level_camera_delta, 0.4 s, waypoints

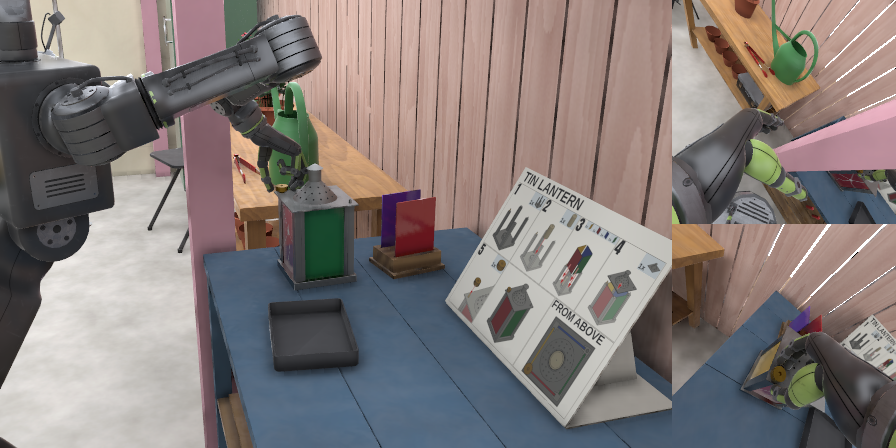R -114 437 1443, 0 100 0, 95 -1 31, 32, tips 15 23 124, 24 70 125, 6 70 126, -10 40 66, -21 39 59. L -513 295 1645, 79 46 -41, -25 -37 -90, 96, tips 15 12 123, 21 -106 124, 4 -106 125, -13 -107 122, -28 -104 102. Base. Camera 1427, 0 34 94, 100 0 0

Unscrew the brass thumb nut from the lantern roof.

R500500501500500500493t500505500i500496500m500494499r500500500l501500500 L500500501 B500500500
